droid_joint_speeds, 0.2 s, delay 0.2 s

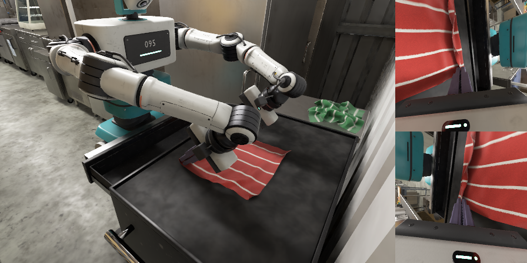R joints 95 16 -117 45 -44 111 -60, 452 -169 981, -67 11 -73, 74 0 -68, 3. L joints 91 -2 -114 30 -42 113 -55, 453 57 982, -67 -10 -73, -74 0 68, 3. Torso joints 401. Base. Camera 780 -538 1382, -52 67 -53, 79 61 0

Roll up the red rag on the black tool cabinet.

[0.01, 0.02, 0.00, 0.03, 0.00, -0.01, 0.01, 0.96, 0.01, -0.01, -0.01, 0.00, -0.02, 0.00, 0.02, 0.96, 0.000, 0.000, 0.000, 0.00]
